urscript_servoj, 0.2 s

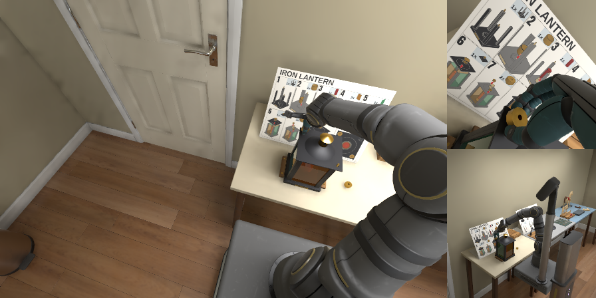R joints 32 20 43 113 -59 29 67, 526 30 194, -2 0 -100, 97 -24 -2, 18, tips 12 25 104, 20 56 105, 6 56 106. Torso joints 567. Base. Head 16 56. Camera 8 179 747, 54 15 -83, 28 -96 0
servoj([0.5584, 0.3557, 0.7525, 1.9720, -1.0332, 0.5062, 1.1617])
rq_move(197)
set_thumb([0.012, 0.025, 0.104])
set_index([0.020, 0.056, 0.105])
set_middle([0.006, 0.056, 0.106])
set_torso([0.567])
set_base([0.000, 0.000, 0.0000])
set_head([0.2800, 0.9784])

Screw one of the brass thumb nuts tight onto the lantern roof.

servoj([0.2400, 0.4491, 0.5878, 1.8009, -1.0830, 0.9753, 1.7959])
rq_move(245)
set_thumb([0.014, 0.034, 0.101])
set_index([0.019, 0.050, 0.104])
set_middle([0.005, 0.048, 0.103])
set_base([0.000, 0.000, 0.0001])
set_head([0.2787, 0.9780])
